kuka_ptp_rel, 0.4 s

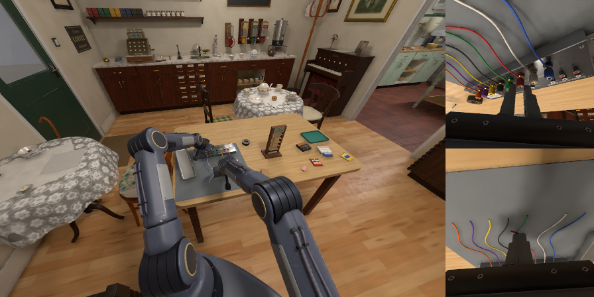R joints -51 79 -11 56 -11 31 14, 526 303 789, 37 33 -87, -67 74 0, 0. L joints 37 47 15 73 -17 19 -24, 655 463 808, 63 0 -78, 0 100 0, 13. Torso joints 435. Camera 47 43 1457, 66 35 -66, 47 -88 0

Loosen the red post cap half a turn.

R: PTP_REL {A1 -0.07, A2 -0.01, A3 -0.04, A4 0.02, A5 -0.01, A6 0.01, A7 0.06}
R: GRIP(2.5)
L: PTP_REL {A1 -23.73, A2 0.89, A3 -31.77, A4 3.74, A5 4.10, A6 -7.57, A7 30.67}
L: GRIP(0.1)
